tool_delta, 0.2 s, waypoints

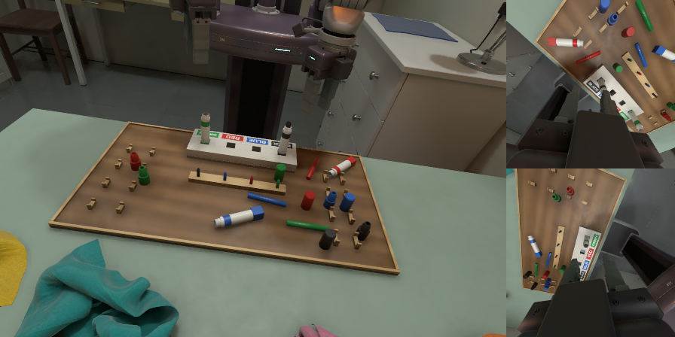R -89 214 586, 1 100 0, -40 0 91, 45. L 175 287 559, -1 100 -1, -85 -1 -53, 41. Base. Camera 465, 8 66 75, 99 -12 0

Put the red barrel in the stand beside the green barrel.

R500499501500500500500 L523468518501500448499 B500500500
